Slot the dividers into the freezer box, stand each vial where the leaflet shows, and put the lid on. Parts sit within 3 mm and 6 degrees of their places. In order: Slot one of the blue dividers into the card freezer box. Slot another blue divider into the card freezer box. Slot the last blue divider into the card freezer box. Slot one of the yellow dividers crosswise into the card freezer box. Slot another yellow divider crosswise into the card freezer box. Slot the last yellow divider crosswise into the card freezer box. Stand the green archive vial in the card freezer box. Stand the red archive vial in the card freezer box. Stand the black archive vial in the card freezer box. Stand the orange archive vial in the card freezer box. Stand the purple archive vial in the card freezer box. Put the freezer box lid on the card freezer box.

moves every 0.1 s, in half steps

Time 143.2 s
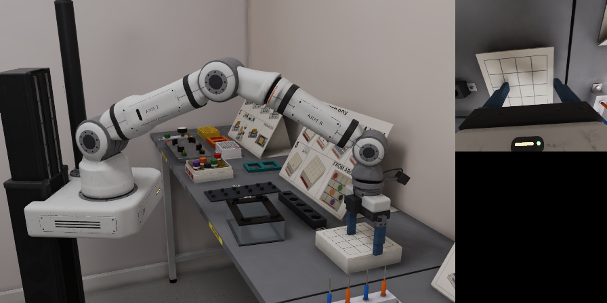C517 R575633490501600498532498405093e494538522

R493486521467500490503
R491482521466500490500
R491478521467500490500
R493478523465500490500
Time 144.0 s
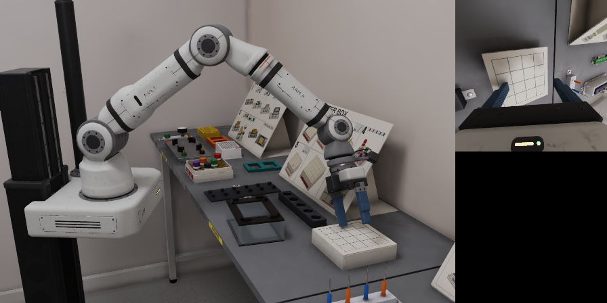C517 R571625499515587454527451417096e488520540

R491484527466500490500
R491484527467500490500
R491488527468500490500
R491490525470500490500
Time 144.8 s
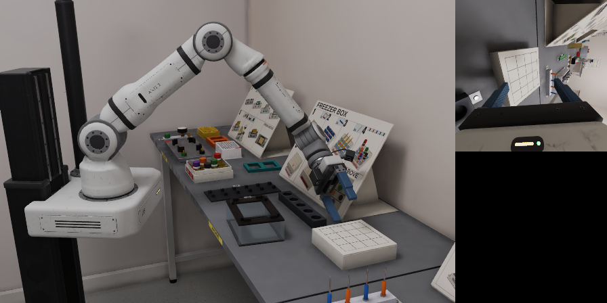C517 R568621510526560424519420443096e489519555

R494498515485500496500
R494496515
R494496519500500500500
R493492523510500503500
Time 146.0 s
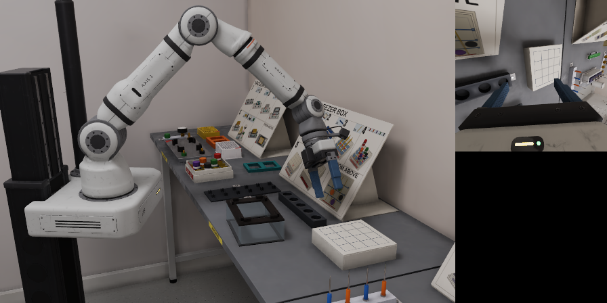C517 R562616527517584448526446420096e479508556

R493490523536500512500
R494490519532500510500
R496492513523500507500
R499496506513500504500
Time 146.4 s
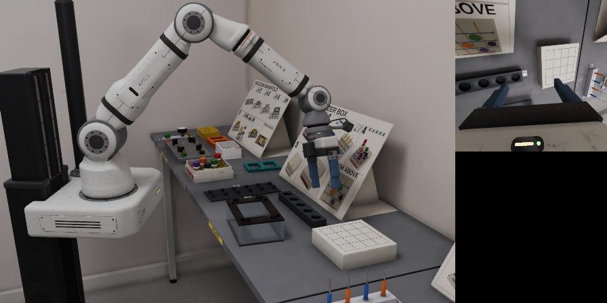C517 R561614532510595469530467410096e477507552

hold
R498500500502500502500
hold
hold
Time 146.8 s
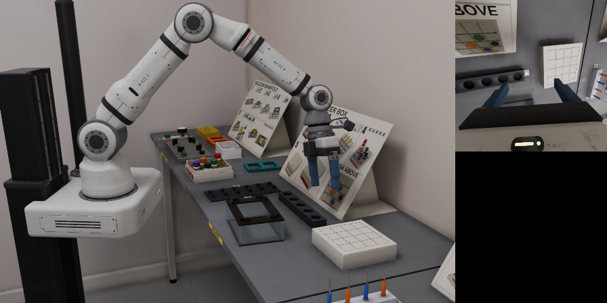C517 R561614532509596473531472409096e477507552

hold
R507500489502500498500
R515502478505500495500
R527504458509500493500
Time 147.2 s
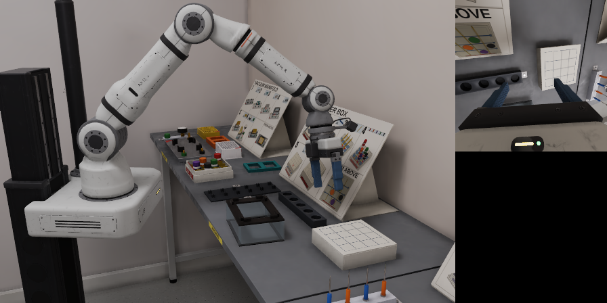C517 R563614529511596476530474408096e478507550

R537504445515498492500
R549504427519498488500
R558506418522498485500
R569514423524496485500
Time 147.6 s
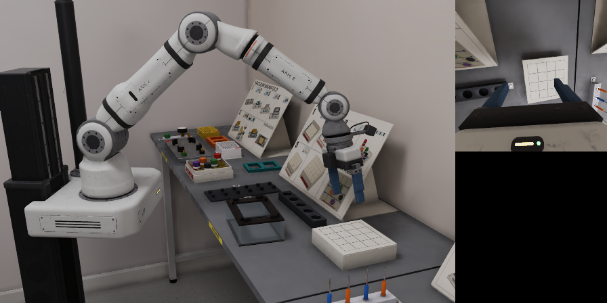C517 R572615516518598487530482406096e482512540

R579522436524496483500
R584532461524498483500
R583540486524498485500
R566542500519498488500
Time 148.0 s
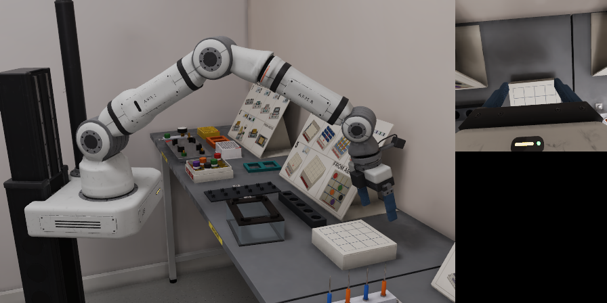C517 R590622507529595507531498405096e491527530

R545540502511498491500
R523526503505500493500
R508516503
R502508502
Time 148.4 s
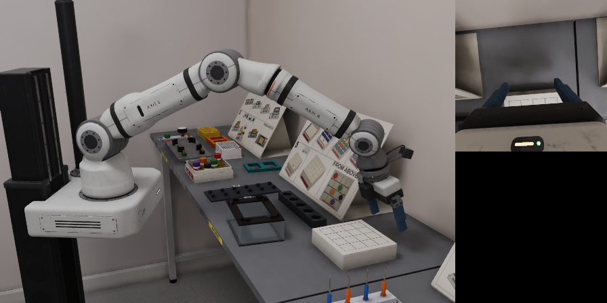C517 R595628507532594510531500405096e495535527

hold
hold
hold
R498514502
R498530502500498500500
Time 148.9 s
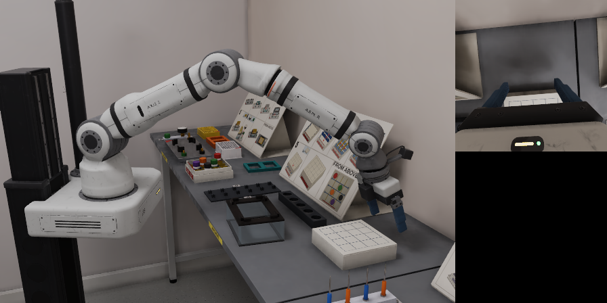C517 R595628507533594510531500405096e495535528

R498544500
R498546498
R487534496
R479516495
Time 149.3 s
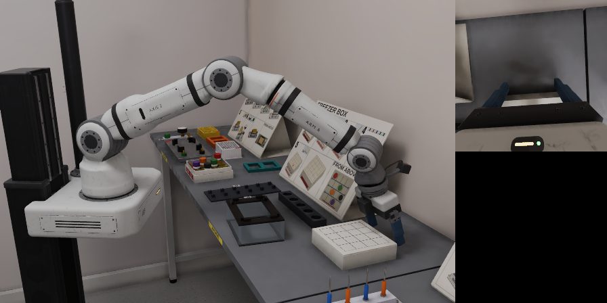C517 R594637507532594511532500405096e496539527

R468502490
R458498487
R441500479
R424500475
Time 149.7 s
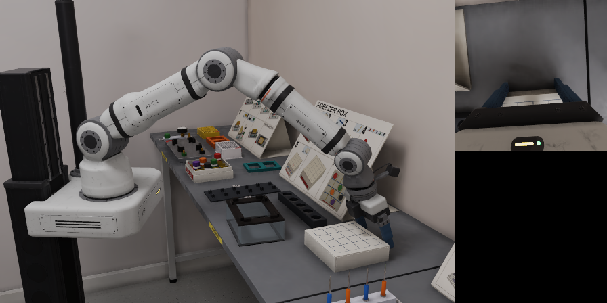C517 R585638504533594510532499405096e492532525

R416500474
R414498473
R414500473
R414500473
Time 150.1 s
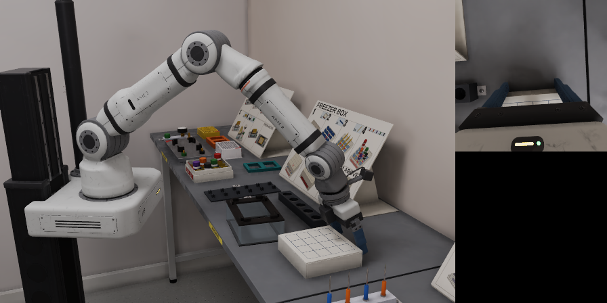C517 R568638499533594510532499405096e484522521

R414500475500502502500
R414498475
R414498473
R416500472
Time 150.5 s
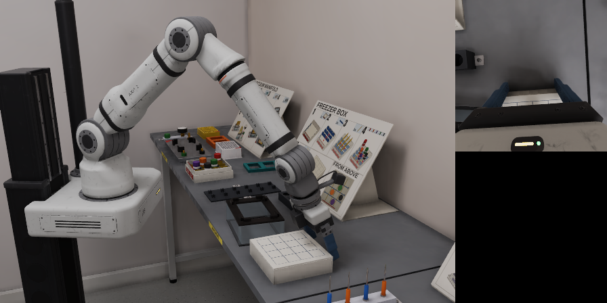C517 R552638494533594510531500405096e475514518

R424500475
R435500480
R456500487
R477498493502500500500
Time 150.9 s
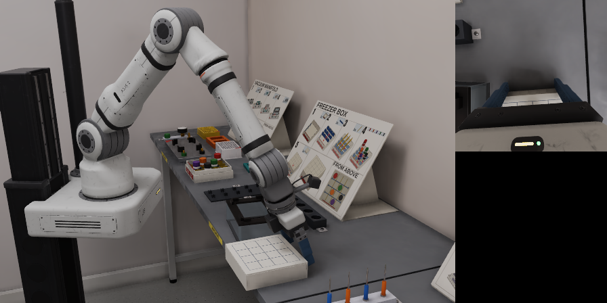C517 R536638488532594510531500405096e469510515

R494488497504502499500
R502474500504506499500
R506452503508512499500
R507438505514518498470
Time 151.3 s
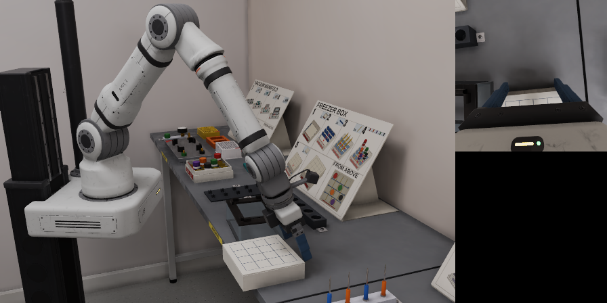C517 R536632488534593512527503404096e466507516

R498444500520524497500
R486460498524526497500
R475474495526528497500
R471480494528530495500
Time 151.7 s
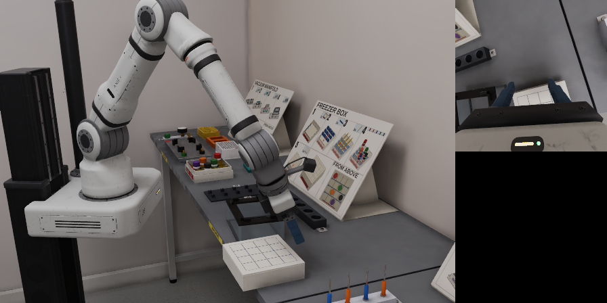C517 R534623488538590520509518402066e460503516

R469484492528530495500
R469484492526530497500
R471484492526530497500
R471484492526530497500
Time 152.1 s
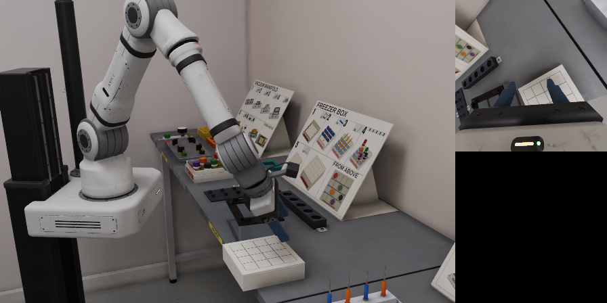C517 R528620486547584528488537408066e455501513

R469486492526530495500
R465488490526530495500
R460494489526530497500
R456500487526530497500
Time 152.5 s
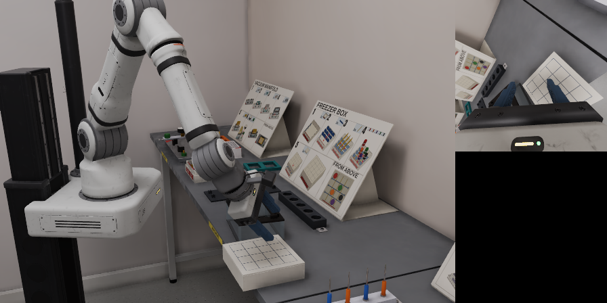C517 R520617484556577531471554421066e449500510

R450508486526530497500
R444514487526530495500
R440518485526530495500
R439520483526530497500
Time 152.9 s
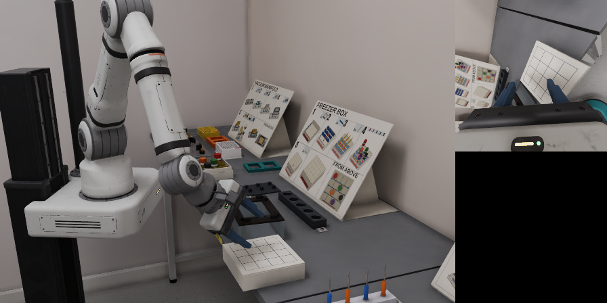C517 R509620481565569532457568440066e443501504

R439522483528530496500
R439522483526530497500
R439524481526528497500
R446524485524528497500
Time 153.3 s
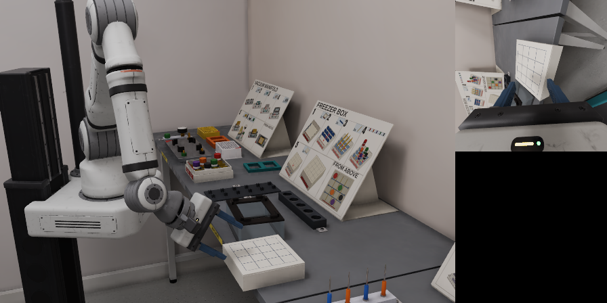C517 R496625477573561529449578465066e437504496

R462532489522524497500
R481534494516518498500
R496526499510510499500
R500514500504506499500
